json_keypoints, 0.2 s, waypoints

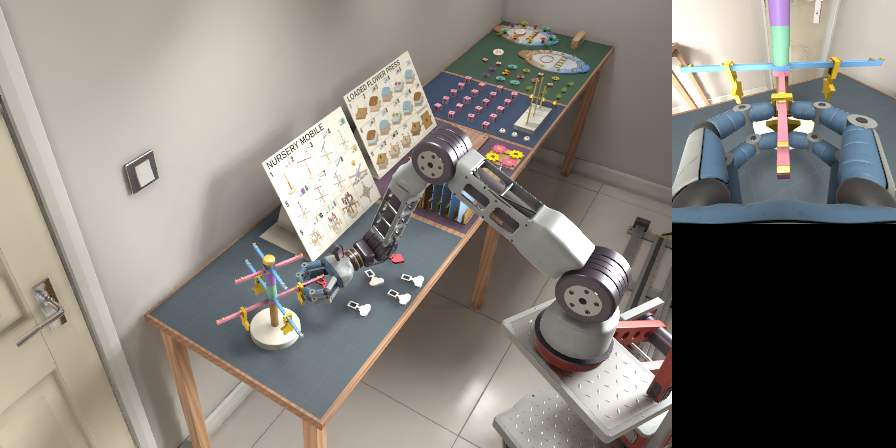R 745 -467 879, 97 7 -25, 8 -100 0, 15, tips 18 -17 132, 18 14 132, -18 10 130, -18 -11 130. Base. Camera 1164 559 2047, -34 -68 -64, -89 45 0
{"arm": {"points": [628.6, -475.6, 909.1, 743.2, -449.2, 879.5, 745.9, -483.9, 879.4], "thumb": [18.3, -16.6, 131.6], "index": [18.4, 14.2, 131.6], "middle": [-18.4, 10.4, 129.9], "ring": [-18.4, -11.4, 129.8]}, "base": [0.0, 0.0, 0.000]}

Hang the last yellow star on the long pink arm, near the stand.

{"arm": {"points": [628.6, -475.6, 909.2, 743.3, -450.8, 879.5, 745.8, -482.4, 879.5], "thumb": [18.3, -15.6, 131.6], "index": [18.4, 13.2, 131.6], "middle": [-18.4, 10.9, 130.0], "ring": [-18.4, -11.6, 130.0]}, "base": [-0.1, 0.1, 0.000]}
